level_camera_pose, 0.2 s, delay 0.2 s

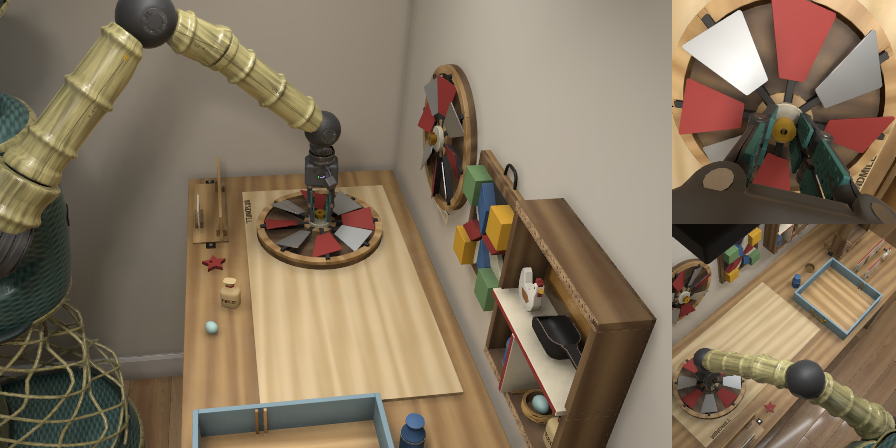R -1 994 1489, 0 100 0, -100 0 -3, 28. Camera 1065, 2 57 82, 100 -4 0
R500748622500600500400500497028

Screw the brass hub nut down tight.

R500749622501600500423500437037
